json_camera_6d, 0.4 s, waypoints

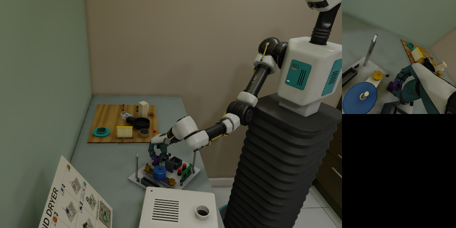R -59 189 1138, -11 87 48, -83 -35 44, 14, tips 16 33 125, 24 62 125, 6 61 125, -10 43 56, -22 42 51. Base. Camera 761, 8 -87 -48
{"arm": {"position": [-0.059, 0.189, 1.138], "rotation": [-0.548, 0.351, -0.759, -0.829, -0.347, 0.439], "gripper": 0.014, "thumb": [0.016, 0.033, 0.125], "index": [0.024, 0.062, 0.125], "middle": [0.006, 0.061, 0.125], "ring": [-0.010, 0.043, 0.056], "little": [-0.022, 0.042, 0.051]}, "base": [0.000, 0.000, 0.000]}

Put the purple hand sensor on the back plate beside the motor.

{"arm": {"position": [-0.058, 0.181, 1.137], "rotation": [-0.548, 0.353, -0.758, -0.830, -0.345, 0.439], "gripper": 0.030, "thumb": [0.015, 0.021, 0.125], "index": [0.024, 0.072, 0.125], "middle": [0.007, 0.071, 0.126], "ring": [-0.010, 0.042, 0.058], "little": [-0.022, 0.041, 0.052]}, "base": [0.000, 0.000, 0.000]}
